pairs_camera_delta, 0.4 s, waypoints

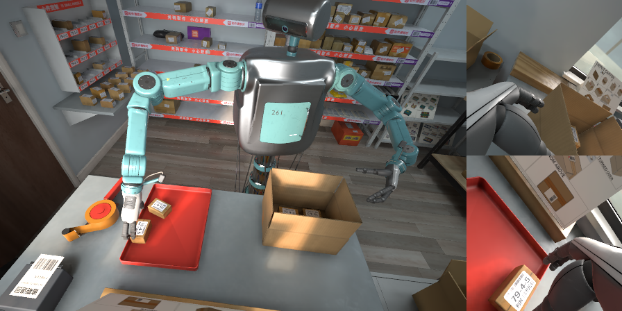R -344 233 761, -20 61 77, -7 78 -63, 95, tips 15 -8 124, 21 101 125, 4 102 126. L 491 105 795, -98 14 13, -5 -84 54, 96, tips 15 12 123, 21 -106 124, 4 -106 126. Base. Camera 797, 6 -75 -66

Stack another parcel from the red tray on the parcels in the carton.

R: position x=-4 y=+50 z=+45 rotation rx=-0.1 ry=+0.4 rz=+0.3 grip=-1 thumb thumb_x=+0 thumb_y=+0 thumb_z=+0 index index_x=+0 index_y=-1 index_z=+1 middle middle_x=+0 middle_y=+0 middle_z=+0 | L: position x=+0 y=+0 z=+0 thumb thumb_x=+0 thumb_y=+0 thumb_z=+0 index index_x=+0 index_y=+0 index_z=+0 middle middle_x=+0 middle_y=+0 middle_z=+0 | base forward=+0 left=+0 turn_left=+0.0
